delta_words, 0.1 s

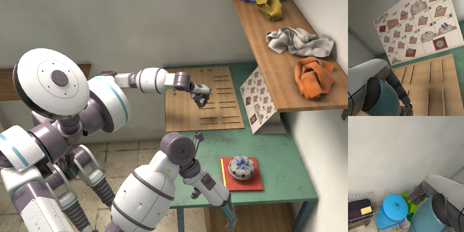R 83 894 507, 0 100 0, 75 0 -66, 119, tips 21 -14 152, 30 130 154, 6 130 155. L 111 1226 1359, 1 100 7, -83 5 -55, 0, tips 21 -46 153, 24 -71 155, 9 -56 78. Base. Camera 1351, -3 69 72, 100 4 0

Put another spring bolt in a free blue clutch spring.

R up 1 tipaway 0t500500500 L right 23 up 7 near 53 cw 5t501491497i501509497m500500500
